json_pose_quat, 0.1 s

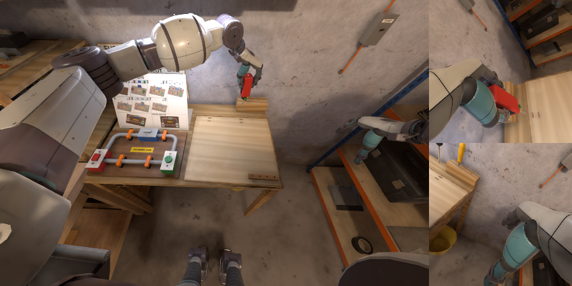R 499 -485 1061, 0 0 -100, 100 1 0, 119, tips 21 -14 152, 30 130 154, 6 130 155. L 782 -86 1117, 10 4 -99, -42 91 0, 37, tips 22 -30 153, 33 -85 154, 8 -89 154. Base. Head 6 54. Camera 128 7 1518, 58 6 -81, 10 -100 0
{"right": {"position": [0.499, -0.485, 1.061], "rotation": [0.001, 0.704, 0.711, 0.002], "gripper": 0.119, "thumb": [0.021, -0.014, 0.152], "index": [0.030, 0.130, 0.154], "middle": [0.006, 0.130, 0.155]}, "left": {"position": [0.782, -0.086, 1.117], "rotation": [0.053, -0.215, 0.975, 0.010], "gripper": 0.037, "thumb": [0.022, -0.030, 0.153], "index": [0.033, -0.085, 0.154], "middle": [0.008, -0.089, 0.154]}, "base": [0.000, 0.000, 0.000], "head": [0.099, 0.950]}

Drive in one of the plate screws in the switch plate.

{"right": {"rotation": [0.001, 0.704, 0.710, 0.001]}, "left": {"position": [0.744, -0.041, 1.118], "rotation": [0.048, -0.240, 0.969, 0.011], "gripper": 0.022, "thumb": [0.025, -0.070, 0.139], "index": [0.031, -0.064, 0.148], "middle": [0.008, -0.071, 0.147]}, "head": [0.102, 0.949]}
